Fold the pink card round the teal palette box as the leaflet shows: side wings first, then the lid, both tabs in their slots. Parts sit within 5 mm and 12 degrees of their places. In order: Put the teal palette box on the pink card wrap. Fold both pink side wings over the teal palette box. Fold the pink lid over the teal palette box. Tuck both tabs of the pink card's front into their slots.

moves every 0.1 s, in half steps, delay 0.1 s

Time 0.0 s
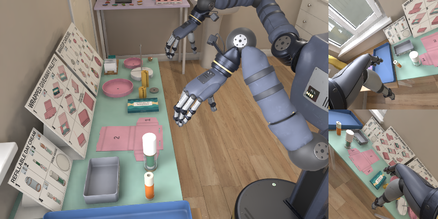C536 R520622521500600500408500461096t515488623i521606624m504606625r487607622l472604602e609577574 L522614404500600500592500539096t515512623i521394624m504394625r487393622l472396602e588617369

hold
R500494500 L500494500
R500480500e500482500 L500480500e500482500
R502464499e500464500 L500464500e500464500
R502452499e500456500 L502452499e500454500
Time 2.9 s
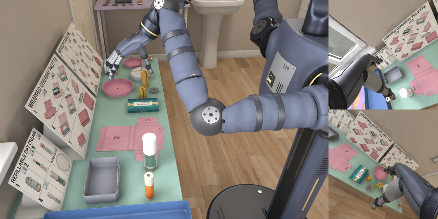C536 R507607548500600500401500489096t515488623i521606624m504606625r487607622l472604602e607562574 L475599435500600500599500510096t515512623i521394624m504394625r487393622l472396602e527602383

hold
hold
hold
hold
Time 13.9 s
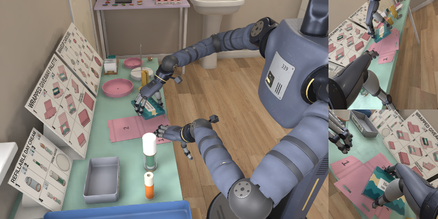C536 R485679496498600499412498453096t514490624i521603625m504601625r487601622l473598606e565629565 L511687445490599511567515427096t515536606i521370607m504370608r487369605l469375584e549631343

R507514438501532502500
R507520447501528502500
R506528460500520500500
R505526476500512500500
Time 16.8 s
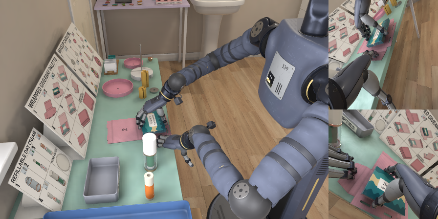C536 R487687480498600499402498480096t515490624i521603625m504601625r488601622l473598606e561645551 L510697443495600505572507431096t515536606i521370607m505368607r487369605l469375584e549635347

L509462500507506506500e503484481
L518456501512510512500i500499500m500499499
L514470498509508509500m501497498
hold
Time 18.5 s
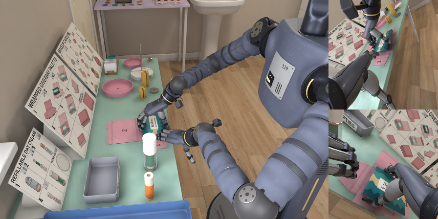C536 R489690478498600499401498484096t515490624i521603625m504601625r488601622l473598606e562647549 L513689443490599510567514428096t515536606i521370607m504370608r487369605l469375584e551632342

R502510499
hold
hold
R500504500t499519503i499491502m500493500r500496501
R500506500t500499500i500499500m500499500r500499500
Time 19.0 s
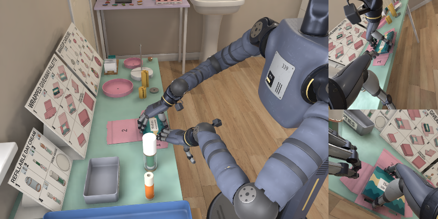C536 R489691478497600499401497485096t515490624i521603625m504601625r488601622l473598606e562648548 L513689443490599510567514428096t515536606i521370607m504370608r487369605l469375584e551632342

Rt500499500i500501500m500502500r500502500l500502499
Rt500498499i500503499m500503500r500503500l500503498
R502500499t500498499i500504498m500504500r500503500l500504497
R500492500t500495497i500508496m500509497r500508497l500509495
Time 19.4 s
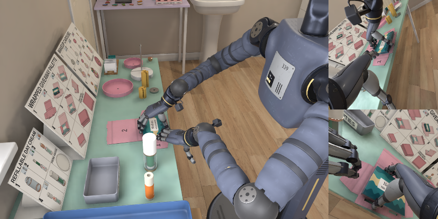C536 R489691478498600499401497485096t515486622i521606624m504603625r487603622l473599605e562648548 L513689443490599510567514428096t515536606i521370607m504370608r487369605l469375584e551632342

R499470503500498500500t500494497i500508496m500509497r500508497l499510494e490484511
R501448506501494502500t500496498i500503498m500505497r500506497l499506497
R501452513499484503500l500501499
R500466520496474502500l500502499
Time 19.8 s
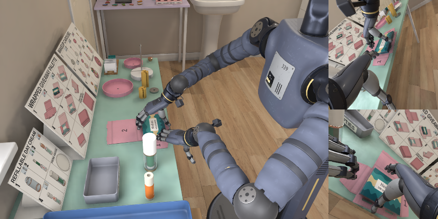C536 R489686479497600500401497483096t515481619i521613620m504612622r487612619l472608600e561645550 L513689443490599510567514428096t515536606i521370607m504370608r487369605l469375584e551632342

R497476528496470502500
R498480525497472503500t500501500m500500501
R499488513498482501500
hold
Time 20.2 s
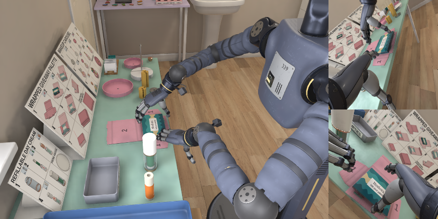C536 R489680484495600497407495464096t515481620i521612620m504612622r487612618l472609599e563637558 L513689443490599510567514428096t515536606i521370607m504370608r487369605l469375584e551632342

R500500500500500500500
hold
hold
hold
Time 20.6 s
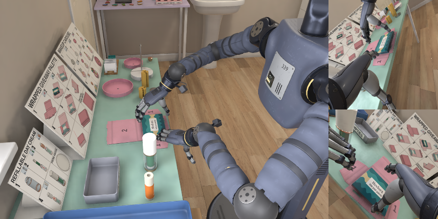C536 R489679484496600497408495461096t515482620i521612620m504612622r487612618l472609599e563636559 L513689443490599510567514428096t515536606i521370607m504370608r487369605l469375584e551632342

Lt500498502i499503503m500507503r500502501
Lt503492508i497511509m499539507r499519507l500506507
Lt500483513i495516512m500571490r500565503l504539522
Lt499481513i495523514m502571466r502580476l508574507
Lt499485509i497515508m503542461r503561453l508574471
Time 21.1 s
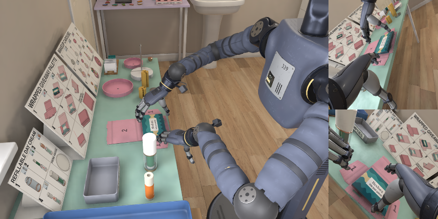C536 R489679484496600497408495461096t515482620i521612620m504612622r487612618l472609599e563636559 L513689443490599510567514428096t516528614i518380616m503414613r487399614l470388597e551632342

Ll505541458
Lt500496501r501505483l502510470
hold
Rl499502499 Lr500500499
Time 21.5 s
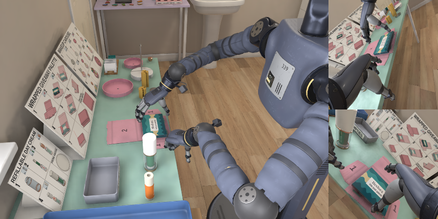C536 R489679484496600497408495461096t515482620i521612620m504612622r487612618l472609599e563636559 L513689443490599510567514428073t515513623i515394624m506456575r490460568l478461564e551632342

Ri499499501m500493500r500499501 Lr500500499l500500498
Rt500502501i497497502m500467497r500478503l500493504
Rt500504503i495495503m501444479r501446491l503463509
Rt500505503i496495502m502445457r502434460l507435489
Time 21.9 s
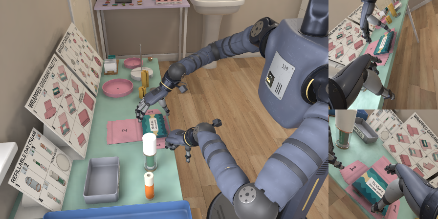C536 R489679484496600497408495461096t515482620i520611621m504599623r487606620l472608600e563636559 L513689443490599510567514428072t515512623i515395624m506456574r490460566l478461560e551632342

Rm502469462r502457450l507442459
Rr501485465l503471456
Rm500498493l501495477
Rm500499494l501500495
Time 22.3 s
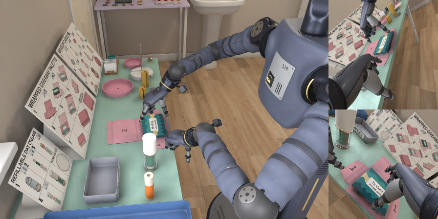C536 R489679484496600497408495461073t515487623i516606623m506545580r489541573l479538568e563636559 L513689443490599510567514428072t515512623i515395624m506456574r490460566l478461560e551632342

Rm500499496r501500498l501500498
R500502509500494500500t500513502i499485502r501500496l500501496 L494500505t500486502i500507502
R498506525498482501500t500517501i499481498l500501497 L483498512500502500500t500483499i500511501
R497510537498476501500t500514498i500485495 L475496518500504500500t500484495i500512501
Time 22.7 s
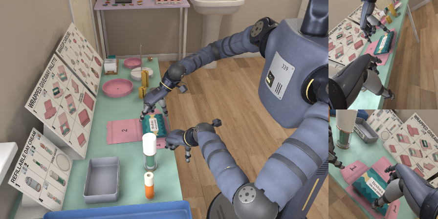C536 R489679485496600497409495460067t515491624i515602624m506543575r490540569l479538561e563635560 L512689443490599510567514428068t515509623i515397624m506456574r490460566l478461560e550632343

R498510540497474503500t500509493i501487484 L472498521500504500500t500488488i500511494
R498510540497472503500t500511486i501489486 L470498522t501489485i500512487
R497510538497472503500t501510485i501492490 L472496521501504502500t501490488i501512483
R496508539497474503500t501509489i500498497 L472496521501504502500t500494494i501510489
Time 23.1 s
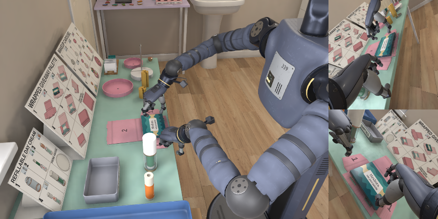C536 R488682493495600494419493442036t516510617i516578610m506543575r490540567l479539560e567628566 L506689448491599511566514426037t516488613i515416619m506456574r490460566l478461560e546631347

R498510540498474501500t500504495i500499499 L472498521500504500500i500503495
R498510540498474501500t500503499i500499500 L473500519i500498500
R496508539497474503500t500503500i500497500m500500499r500500499l500500499 L475502518500502500500t500496499i500502499m500500499r500500499l501500499
R497508538497472503500t500501500i500499500m500501500l500500499 L481508515t500499500i500503500m500501500r501500500l501500500
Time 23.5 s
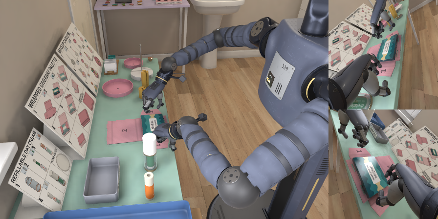C536 R488684502495600492432490428026t516518606i516575607m506543575r490540567l479539560e569622569 L500688452491599511564514424028t516482607i516423608m506456574r490460566l478461560e542629352

R497510538499472503500m500501500l501500500 L489514509500502500500t501496499i501506498m500500499r500500499l500499499
R497510538499472503500i500501500m500500501l500500501 L495520502t500501500i500501500m500500501r500500501l500499500
R497510538497472503500 L498520501e502506504
R497514538497474503500 L502518499l500500501e501504502
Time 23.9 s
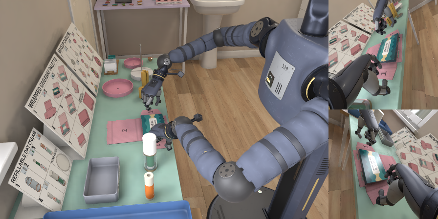C536 R487686510494599489448488415025t516519606i516574607m506544574r490540566l479539559e569622570 L497691455491599511563514423022t516479606i517427607m506456574r490460566l479461559e541630356

R498522534499476503500m500500499 L502514499i500499500
R498530525500480500500 L500512500
R499536512500490500500 L500510500r500500499
R499534503 L500510500
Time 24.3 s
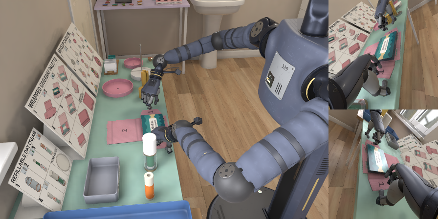C536 R487690517495599486464485408025t516519606i516574607m506544574r490540566l478539560e568626567 L498694455491599511563514423025t516480606i516426607m506456575r490460567l478461560e541631356

R500526500 L500508500
R501516502 L499506498
hold
R500506500 Lt501501501
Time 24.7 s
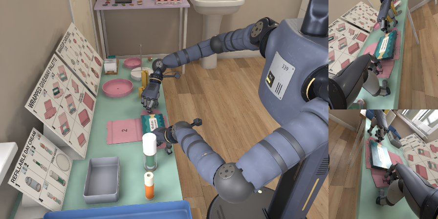C536 R487696518495599486465485407024t516520606i516574607m506544574r490540566l478539560e567629566 L498696455491599511563514423025t516480606i516426607m506456575r490460566l478461560e542631357

L500506500
hold
R501504497t500499501 L501504502
R503502492 L499502507
R503500488 L499500512
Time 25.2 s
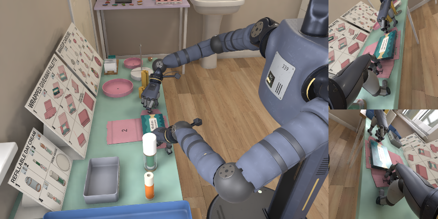C536 R487696517495599487465486407024t516520606i516574607m506544574r490540566l478539560e567629566 L497696455491599511563514423025t516480606i516426607m506456575r490460566l478461560e541631357

R503500488t501499501 L499500512t501501501
R502496490 L500498509
R501490493 L501492506
R501482493498500501500e501486506 L499482507503500501500
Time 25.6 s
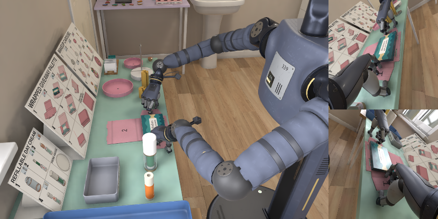C536 R487695515495599487465486407026t516518608i516574607m506544574r490540566l478539560e567629566 L497695457491599511563514423027t516482607i516426607m506456575r490460566l478461560e541631358

R502474490495500502500t501501499 L500472509506500504500
R502470486491500504500 L499468513507500506500t502498499
R504470480488500503500t502502498 L499470518510500507500
R505474476488500503500t503503498 L498472525512500508500t503497498
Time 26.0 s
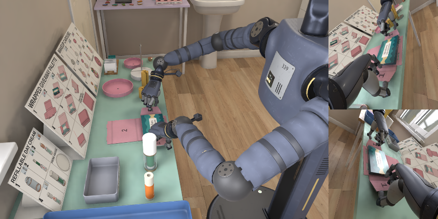C536 R487689514493598482465480408027t515517607i516574607m506544574r490540566l478539560e569626568 L497689458488598515562519424028t515484608i516426607m506456575r490460566l478461560e541631357

R506480469488500503500 L498476529510500509500t503496498
R493492485488500503500t504504498 L499488513510500507500t504495498
R473510523490500502500t504503499 L505508476509500505500
R466526541490502502500t500501500 L505526456507500506500t500499500
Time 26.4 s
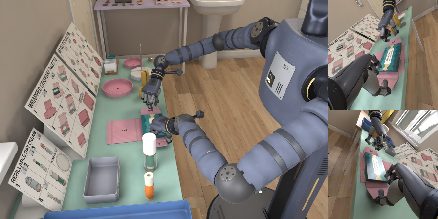C536 R486686511491596475466473410024t518520605i516574607m506544574r490540566l478539560e569627567 L497686461483596521561527425024t518480606i516426607m506456575r490460566l478461560e542633357

R481540526491500504500t498499501 L506540469508500507500t498501501
R498540501493500503500 L505538496507500506500
R504520479 L498522521
R504502470502500499500 L495504533499500498500
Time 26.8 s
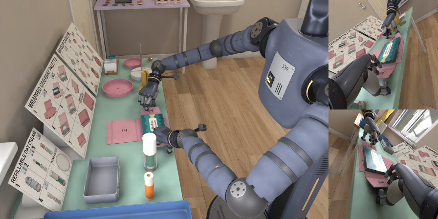C536 R483694515489594469466467412024t517520606i516574607m506544574r490540566l478539560e567633563 L497693456480595525560533427025t517480606i516426607m506456575r490460566l478461560e549639352

R505496472505500498500 L495496528494500496500e475488528
R503496481506500499500 L497496519e479486521
R502496490 L500498509497500499500e491494510
Le499498503
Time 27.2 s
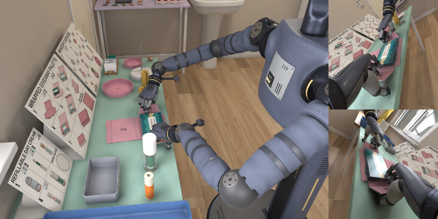C536 R483693510489596472467470411025t516519606i516574607m506544574r490540566l478539560e567633563 L496693462482596523560529426025t516481607i516426607m506456575r490460566l478461560e545638358

L500498500
R500500500
R497500499502500499500t499494502i499505502 L499498503500498500500t499506502i499495502
R492494497509498496500t496489508i498510508 L496494515497496497500t497511508i499491508
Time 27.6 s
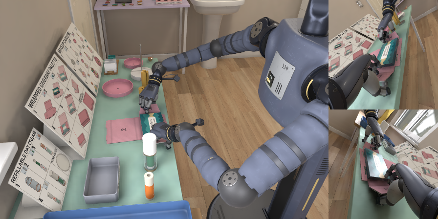C536 R484693510489596473466471411025t516519607i516575607m506544574r490540566l478539560e567633563 L496693462482596522560529426025t516481607i516425608m506456575r490460566l478461560e545638358

R489488494515496493500t497489508i498511509 L491490524492496493500t496511508
R490484493519496494500t496492506i499505505 L488486523486498489500t496508506
R495484494521498493500i501500501 L491484519479498483500t500502502
R500486489526500490500i501498499e472472501 L495484518475498478500t502498500
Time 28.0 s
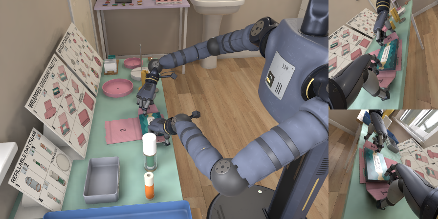C536 R482690509495599485468485407044t511505616i515585616m506544574r490540566l478539560e562630563 L495691466490599512564516425043t512494616i515416615m506456575r490460566l478461560e539632366

R502490484534500487500t501501500 L497488517472500475500
R503490481536500488500t504503499 L497490517469504479500t502496499
R504492479535498489500t505504499 L497492519467506484500t502497499
R503494481529496491500t504504499 L500494520465508496500t501497498
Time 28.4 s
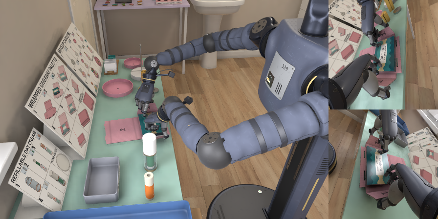C536 R482689507503600508467508406042t513506616i515583615m506544574r490540566l478539560e557626562 L494689469503600493564492423040t515491615i515417615m506456575r490460566l478461560e533624376

R503496483521496493500t503504499 L501496522466512507500e494490570
R505496482515498493500t502504498 L503498521467516515500t500498498i499499500e506516563
R505498482511498495500 L504498518472514517500i499498500e511522550
R503498488 L502500510483508510500e508514532
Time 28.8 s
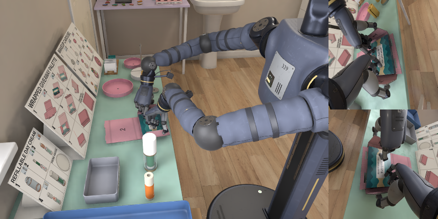C536 R483688504508597522470523408038t516510615i515582615m506544574r490540566l478539560e551625558 L494687472496595469558477422037t515489613i515418615m506456575r490460566l478461560e531621390

R503500492502498499500 Lt501499500i500497500
hold
Rt500501499
hold
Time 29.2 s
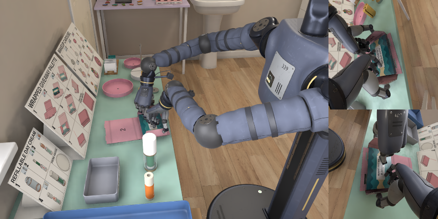C536 R483687503508597524471525408037t516511614i515583615m506544574r490540566l478539560e550625557 L494687472492593464557475422038t515489613i515417614m506456575r490460566l478461560e532623394

hold
R493494499486494504500i499502500 L498494514501502513500t501502504i501493506e505512506
R488488497473490508500 L497486528504506524500t500508511i501483511e509520505
R491486500467494510500i500500499 L501482532507514530500t500512511i502484509e510522498
